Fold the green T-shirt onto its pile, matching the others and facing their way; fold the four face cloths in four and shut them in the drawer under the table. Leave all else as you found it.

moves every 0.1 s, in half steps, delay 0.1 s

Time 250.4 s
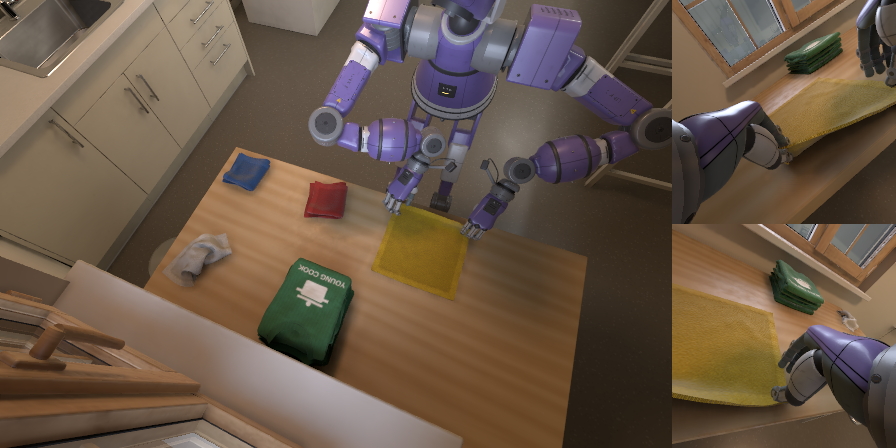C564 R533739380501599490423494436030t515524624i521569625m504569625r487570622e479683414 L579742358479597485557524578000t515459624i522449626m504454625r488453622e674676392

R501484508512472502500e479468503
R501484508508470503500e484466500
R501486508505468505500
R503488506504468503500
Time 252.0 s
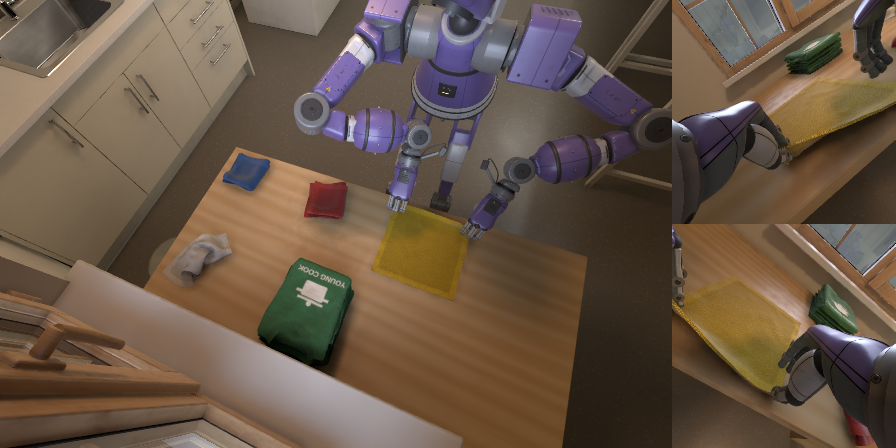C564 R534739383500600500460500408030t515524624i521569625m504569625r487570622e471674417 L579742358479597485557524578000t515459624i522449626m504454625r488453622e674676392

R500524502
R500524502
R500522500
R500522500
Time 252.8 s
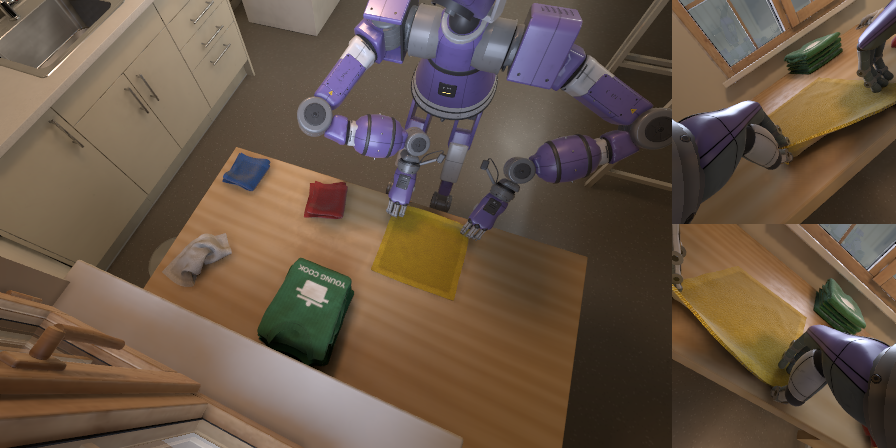C564 R533745383499600499460499408030t515524624i521569625m504568625r487570622e472678418 L579742358479597485557524578000t515459624i522449626m504454625r488453622e674676392

Rt501513498i500493499m500498500
R500506498t502526492i499486496m500494498
R499504496t504536483i499478492m500489496r500498500
R499504496t504532483i499479492m501488496r500497500
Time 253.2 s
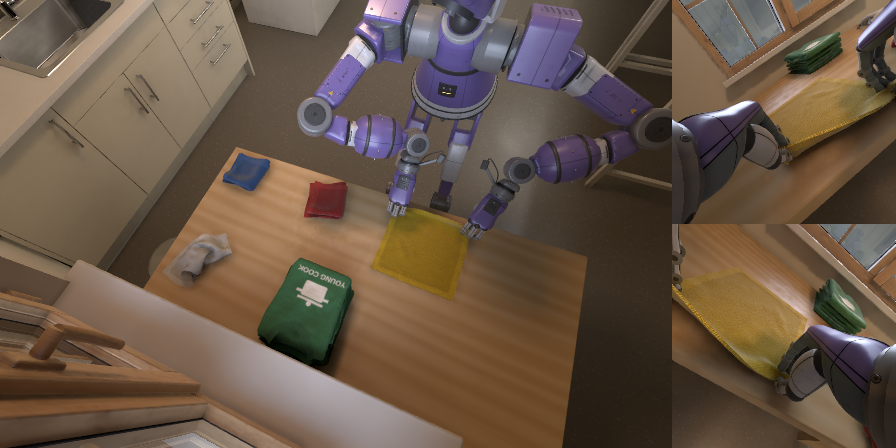C564 R533746382499600499460499408005t516542620i520560623m504564623r487564622e472678418 L579742358479597485557524578000t515459624i522449626m504454625r488453622e674676392

R497502495t504525486r500497500
R497502494t504526486i500480493m500491498r500496500
R495502493t504527485i501479492m500491498r500496500
R495502493t504528484i500477491m500490497r500496500
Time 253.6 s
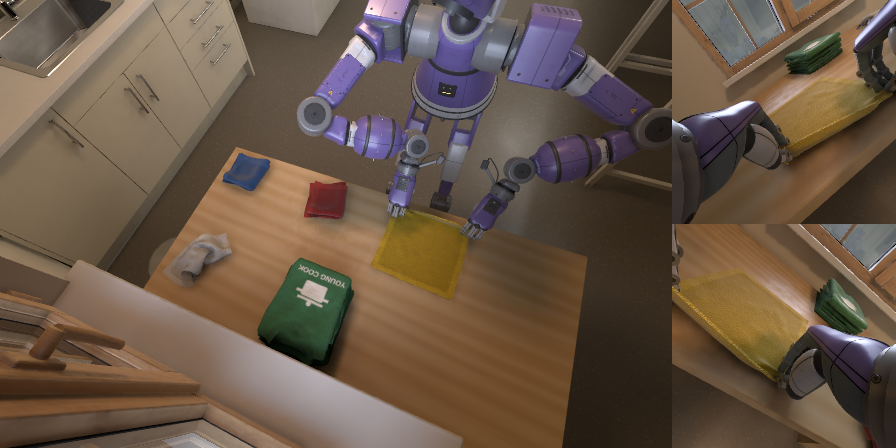C564 R533746381500600499460499408000t517544620i523559624m504559623r487559622e471678418 L579742358479597485557524578000t515459624i522449626m504454625r488453622e674676392

R495504493t504530482i497477490m501489496r500496500
Rt504530482m501489496r500496500
Rt505531482i496478490m500489496
Ri498477489m500489496r500498500
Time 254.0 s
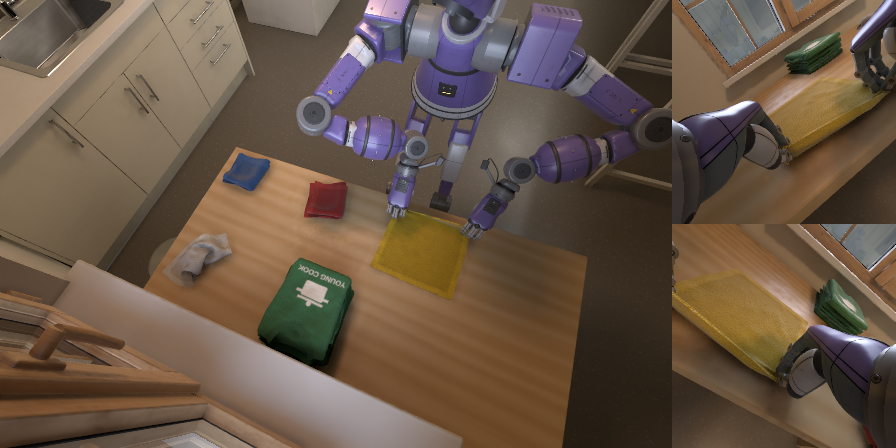C564 R533745380500600499460499408000t515544620i521557624m504557623r487555622e471677418 L579742358479597485557524578000t515459624i522449626m504454625r488453622e674676392

Rt506531481i498476489m500488495r500498500
Rt506532480m501487495r500498500
Ri498475488r500498500
Rt506533480
Rr500498500
R498502502m501488494e501494496 L500496498
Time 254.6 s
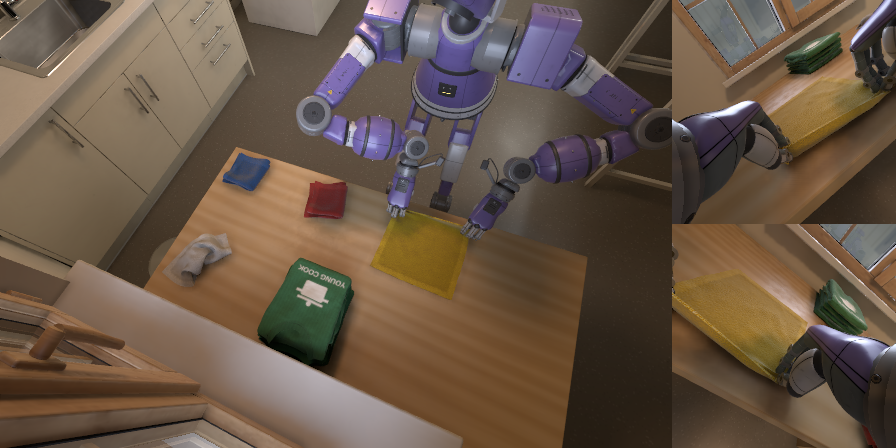C564 R533745380500600499460499408000t515544621i522556625m503556624r487551622e471677418 L579742358479597485557524578000t515459624i522449626m504454625r488453622e674676392

R496482497504500499500t506534479i498475487m501487494e495480495 L497482494499494490500
R495460491506500497500m502487494e490470497 L493466489501492480500
R492448483506500497500i498474487e488462498 L488458484505494480500
R489450478506500497500r500499500e490462499 L487460478510494487500
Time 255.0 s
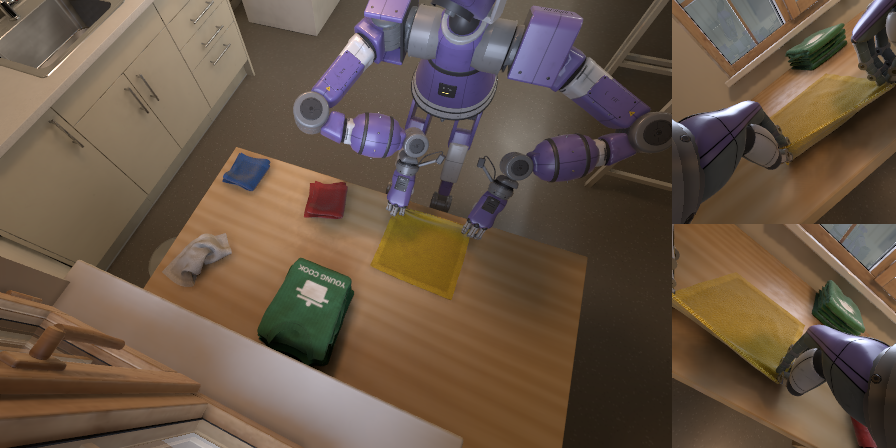C564 R532738378501600503460503408000t515546621i521557625m504556625r487550622e470672418 L578736356490598486556517581000t515459624i522449626m504454625r488453622e671677388

R486454470506500499500m501486493 L486464470511496491500
R485458464506500499500 L483466463511496491500
R481464459505500497500i498473487 L480470457511496491500
R480472457505500497500t506532479i498473486 L476478452513496492500
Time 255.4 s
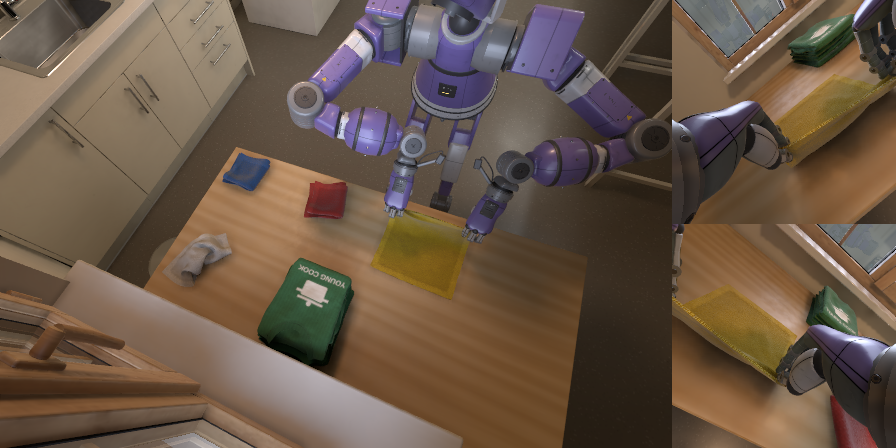C564 R529729371503600507460508409000t515549620i521557626m503554625r487550622e468665418 L574729349496600495554507584000t515458624i522449626m504454625r488453622e665678381

R479478451506500497500t506530481i498472486m502487493r500499500 L475484448513494492500
R477486448506500497500e501480496 L475492446513494492500
R477494448506500497500e503484494 L475498444511496491500
R477500448504500499500t504530480e507494493 L475504444511496493500
